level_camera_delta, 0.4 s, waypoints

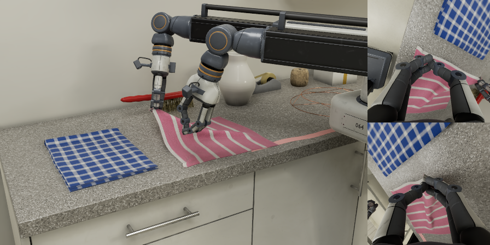R -93 383 1209, -12 94 -32, -2 32 95, 0, tips 0 -10 145, 12 1 147, -12 1 145. L 3 378 985, -34 93 11, -71 -33 63, 0, tips 0 7 145, 12 0 146, -12 -2 146. Camera 1390, -1 35 94, 100 3 0

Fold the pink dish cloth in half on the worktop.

R482444492480477518500t500503499i500495498m500498500 L483448492498521526500t500497499i500499500m500501499
